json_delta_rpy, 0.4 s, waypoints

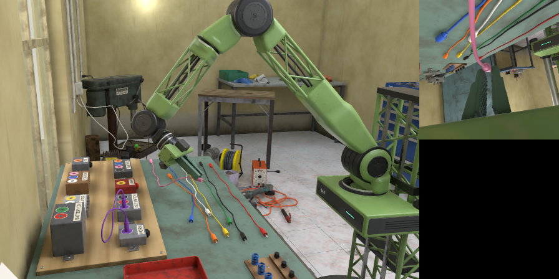R 705 142 946, -62 51 -59, -60 -80 -6, 10. Base. Camera 882 1216 1374, -18 -95 -27, -98 18 2

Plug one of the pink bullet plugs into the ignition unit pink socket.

{"arm": {"position": {"x": 68.5, "y": -83.6, "z": 43.5}, "rotation": {"roll": -7.7, "pitch": -22.3, "yaw": 12.5}, "grip": 0.00}, "base": {"forward": 0.0, "left": 0.1, "turn_left": 0.0}}
